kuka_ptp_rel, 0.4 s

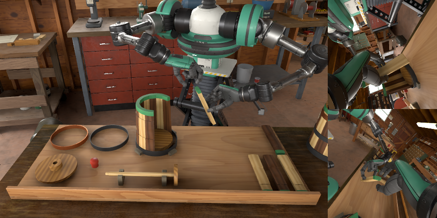R joints 91 24 -79 80 134 -71 -64, 444 76 1045, -18 28 -94, -38 86 33, 32, tips 15 24 125, 24 70 126, 6 70 125, -10 40 66, -21 39 60. L joints 17 73 -29 117 137 -55 -158, 398 141 925, 58 -68 -44, 76 65 0, 29, tips 15 -25 124, 24 -69 125, 6 -69 125, -10 -43 56, -22 -41 51. Torso joints 256. Base. Camera 1251 368 1440, -76 -39 -52, -45 90 -1

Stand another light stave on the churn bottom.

R: PTP_REL {A1 -2.37, A2 -8.06, A3 2.24, A4 -11.54, A5 2.36, A6 -11.34, A7 -12.17}
R: GRIP(32.1)
L: PTP_REL {A1 0.01, A2 0.04, A3 -0.01, A4 0.16, A5 -0.08, A6 0.12, A7 0.11}
L: GRIP(14.1)
